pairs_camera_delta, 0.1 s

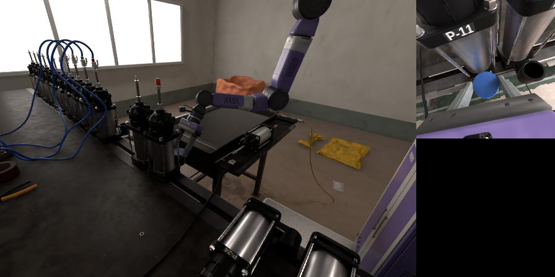R -130 56 870, -43 90 -1, -72 -34 60, 68. Camera 527, 4 -89 -45

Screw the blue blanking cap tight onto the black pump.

position x=+0 y=+0 z=+0 rotation rx=-0.7 ry=+15.2 rz=+7.7 grip=-2
